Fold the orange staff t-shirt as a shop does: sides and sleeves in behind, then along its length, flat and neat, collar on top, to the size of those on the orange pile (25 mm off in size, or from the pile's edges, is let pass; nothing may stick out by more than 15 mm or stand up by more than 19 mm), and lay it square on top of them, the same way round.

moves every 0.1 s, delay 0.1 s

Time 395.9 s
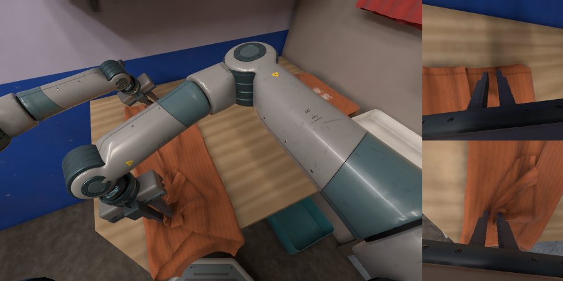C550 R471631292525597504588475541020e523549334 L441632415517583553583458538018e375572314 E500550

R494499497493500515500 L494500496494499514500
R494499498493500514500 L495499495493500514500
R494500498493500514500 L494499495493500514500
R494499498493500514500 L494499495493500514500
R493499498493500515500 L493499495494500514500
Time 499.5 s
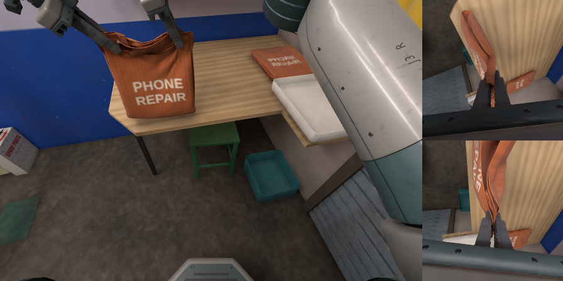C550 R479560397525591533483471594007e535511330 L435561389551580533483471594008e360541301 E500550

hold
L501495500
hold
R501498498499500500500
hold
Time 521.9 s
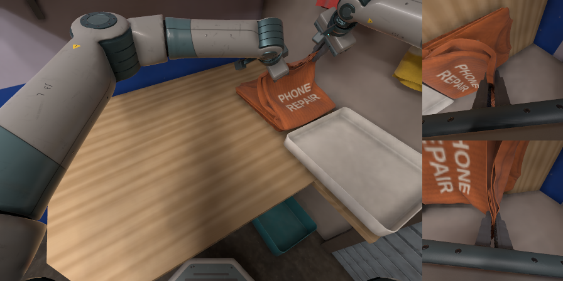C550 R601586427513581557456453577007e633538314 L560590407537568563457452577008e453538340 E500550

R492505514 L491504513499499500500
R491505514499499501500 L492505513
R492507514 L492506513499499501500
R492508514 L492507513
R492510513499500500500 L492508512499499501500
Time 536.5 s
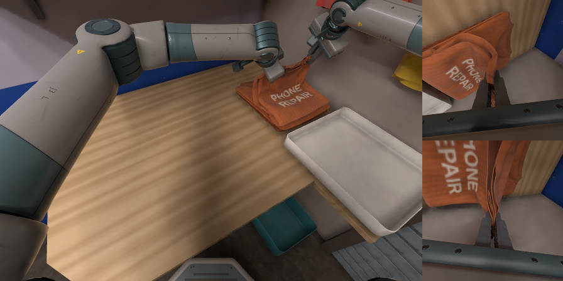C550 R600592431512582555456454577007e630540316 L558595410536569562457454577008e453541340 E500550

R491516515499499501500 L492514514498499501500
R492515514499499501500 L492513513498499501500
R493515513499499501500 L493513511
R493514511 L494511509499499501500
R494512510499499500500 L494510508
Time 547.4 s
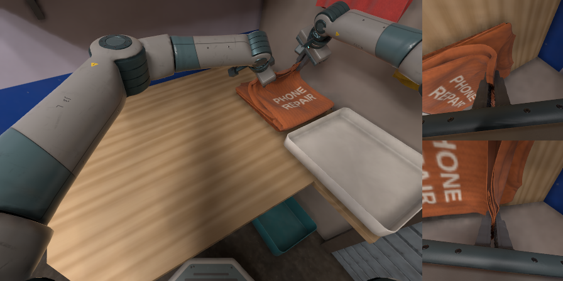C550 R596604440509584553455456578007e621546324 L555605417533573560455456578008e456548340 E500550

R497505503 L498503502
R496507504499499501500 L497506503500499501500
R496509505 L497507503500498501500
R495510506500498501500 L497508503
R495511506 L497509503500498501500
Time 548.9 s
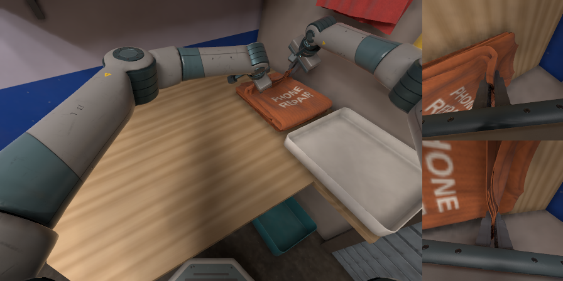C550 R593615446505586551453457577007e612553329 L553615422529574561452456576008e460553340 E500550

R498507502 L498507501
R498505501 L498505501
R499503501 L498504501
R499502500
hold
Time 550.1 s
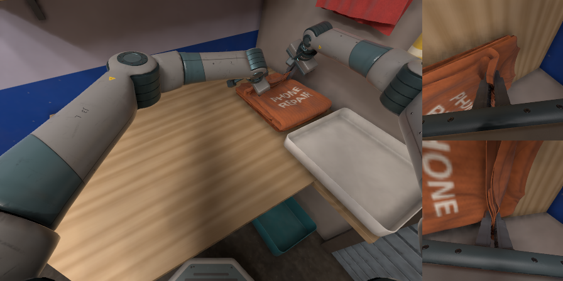C550 R592619448504586551453456576007e610555330 L553619424528574561452456576009e461556340 E500550

R497497502 L497498502
R496496503500500500510 L496496503500500500510
R495495503 L496495504
R495495504500500499512 L495494504500500500512
R495494505 L495494505
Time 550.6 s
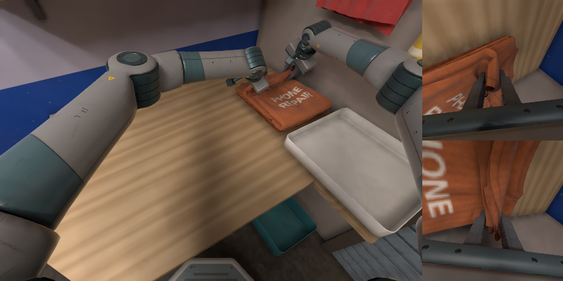C550 R591619449504586551453456576042e608555331 L552619425528574561452456576041e461555340 E500550

R495494505500500500512 L495494505500500500512
R495494505 L494494506
R494494505501500500512 L494494506500500500513
R495494506 L494494506
R494494506501500499510 L494495506501499500510
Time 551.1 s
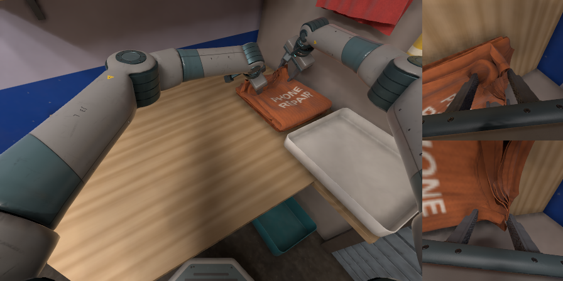C550 R589617452504586551453456576066e603554333 L550617428528575560452457576067e460555340 E500550

R494494506 L494495506
R494494505500500500504 L494495505500500500503
R496495503 L495496504500500500500
R496495502 L497496502
hold
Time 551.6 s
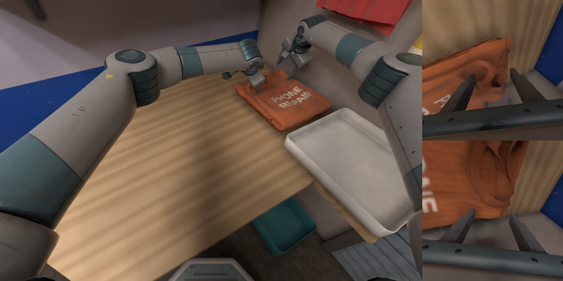C550 R588616455504586552452456576080e599554335 L548615430528575561451456576080e460554340 E500550

L499498500
hold
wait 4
R499498497
hold
hold
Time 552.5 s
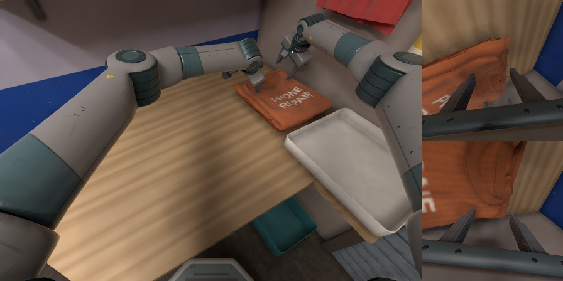C550 R587615455504586552453456576080e598554335 L548615430528575561451456576080e461554340 E500550

hold
R499498498501500500497 L498498499501500501497
R498498500503500500500 L497498501502500502491
R498497502505500501493 L497497503503500503500
R497497504506501501487 L497497505504500505493
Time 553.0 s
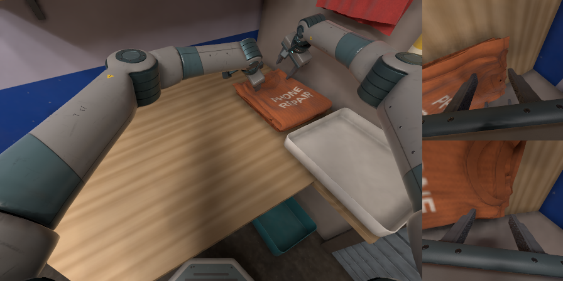C550 R588615455504585553453455576070e599554335 L548615431527574562452455575071e461554339 E500550

R497497506507501502500 L496497507505500506500
R496497507507502502493 L496497507505500506494
R497498508507502502500 L496498507505499506500
R497498508507502502492 L496499507505499506492
R497500507507502503500 L497500507505499507500
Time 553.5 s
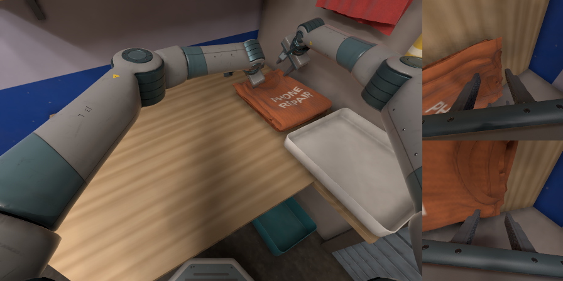C550 R587615458503580560455448573049e602555334 L547615434521572566455447572050e464554339 E500550

R497500507508502503494 L496501507505499507494
R498501507507502503500 L497501507504499506500
R497501506506502502500 L497501505504499505500
R497501505 L497501504503499504500
R497501503503501501497 L497501502502500503497
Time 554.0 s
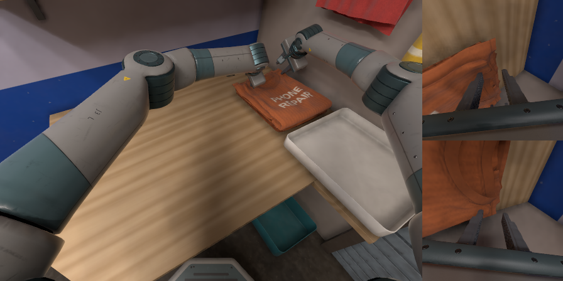C550 R586616462502575566459440569043e603557333 L546616437514570570459440569044e469554338 E500550

R498502501 L498501501
R499502499 L498502500
R499503499 L499503499500500500500
R499503498 L498503499
R498503498 L498502499
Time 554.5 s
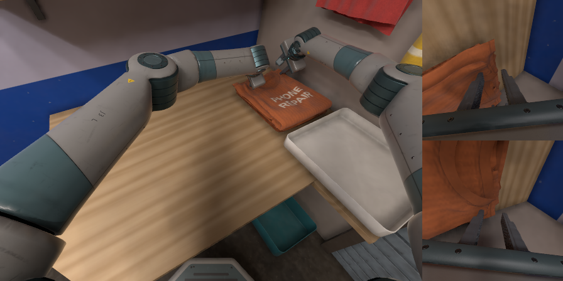C550 R586617463502574568460438568040e602559333 L546617438513570571461438568041e471555337 E500550

L498501499
R499500498
hold
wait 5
R498499499 L498499499
L497499499
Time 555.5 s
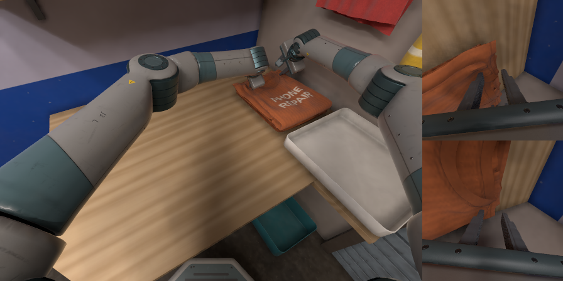C550 R586618463502574568460438568040e602559333 L546618438513570571460438568041e471556337 E500550

R497499500 L496499500
R497499501 L495499501
R496499502 L495499502
R496499503 L494499502
R496499503 L494499502
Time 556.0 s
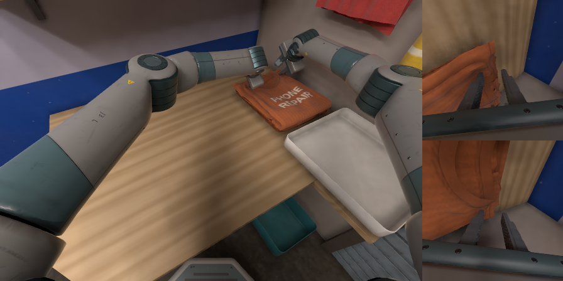C550 R585618464502574568460438568040e600560334 L545618439513570571460438568041e470556337 E500550

R496498503 L494499502
R497498502 L494498501
hold
L497498499
L498499499
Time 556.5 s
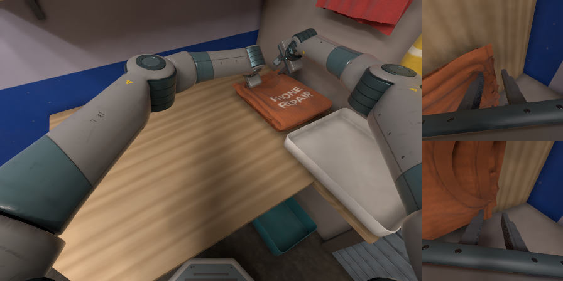C550 R584618465502574568460438568040e597560335 L543618440513570571460438568041e469556338 E500550

R498498498
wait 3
R499497498 L499497498500499500500
R499495497499499499500 L499495498499499500500
R499492496498499499500 L499493497497498500500
R500490495497499499500 L500492496496498500500
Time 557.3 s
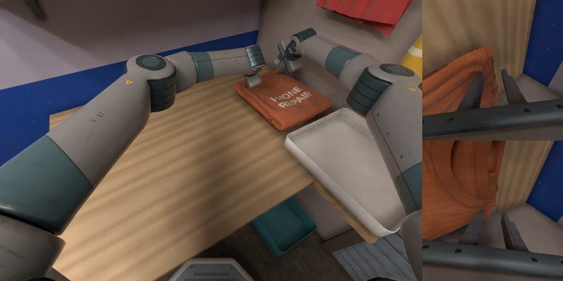C550 R584618466502574567460439568040e596559336 L543618440513570570460439568041e470556337 E500550

R501492494496499499500 L501493495495498500500
R502494492496499499500 L502495494495498500500
R502497489495499499500 L503497492495498500500
R503497487495499500500 L505498491495498500500
R504498486495499499500 L505499490495499500500
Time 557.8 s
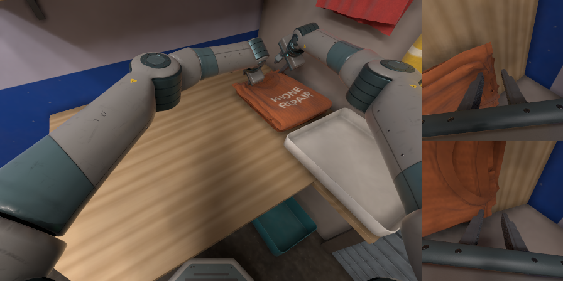C550 R585616464502577564458442570040e595558336 L544616439511574566458443571041e473555336 E500550

R504498486495499499500 L505499491496499499500
R502499488496499499500 L504500491497499499500
R501501491497499499500 L502502492497499499500
R501503493 L501504494498500499500
R501505494498500499500 L500505495
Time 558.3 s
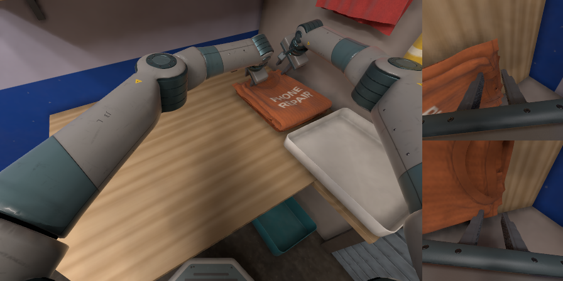C550 R586616460502581559457447573040e597556335 L546616436510577563457447573041e477555336 E500550

R500506496 L500506496499500499500
R499506497 L499505497
R499505497500500500500 L499504498
R499503497 L499503498
R499502497 L499503498
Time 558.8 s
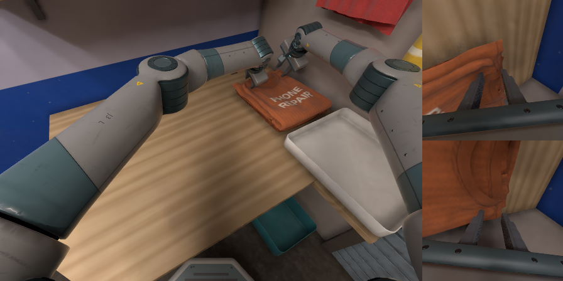C550 R587619460502582558456449574040e597557335 L546619435511578561456449574041e477556335 E500550

R499501498
hold
hold
hold
hold
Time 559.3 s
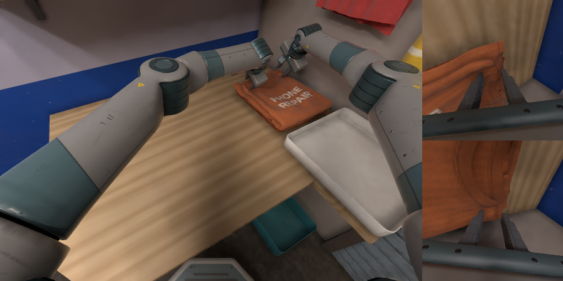C550 R587620460502581558456449574040e597558336 L547620435511578561456449574041e477557335 E500550

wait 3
R499500497 L499500497
R498501497 L499501497
R499502497 L498502498
hold
R498502498 L498501498500501500500
L498501499
R498501499 L497501499
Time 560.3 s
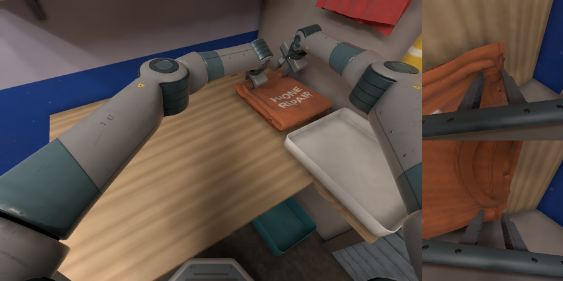C550 R587620460502581558456448574040e597558336 L547620436511578561456448574040e477557335 E500550

R498501500 L497501500501500500500
R497501501501500500500 L496501500
R497501502 L495501501
R496501502502501500500 L494501502502500501500
R496501503502501501500 L493501503
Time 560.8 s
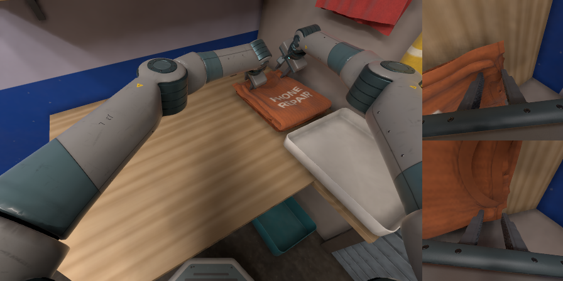C550 R586620461502581558456448574040e595559336 L546620436512578562456448574041e476557336 E500550

R496501503 L492500503502501501500e498500501
R496501504502500501500 L492500504e500500500
R496501503502500500500 L493500503502500501500
R496500503502500500500 L494501503
hold
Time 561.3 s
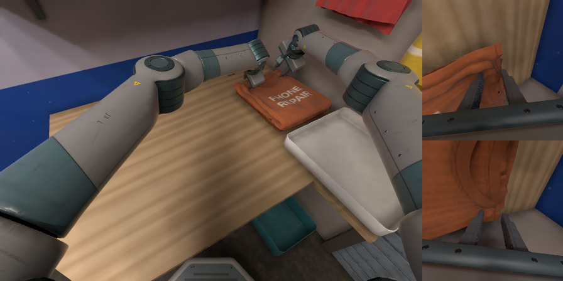C550 R586620462502580560457447573040e594559337 L545619437512577563457446573041e475556337 E500550

R498501500
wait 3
R498501499 L496500500
R498501500501500501500 L496500501
R498501501 L495500502501500501500
R497501501502500501500 L494500502502500501500
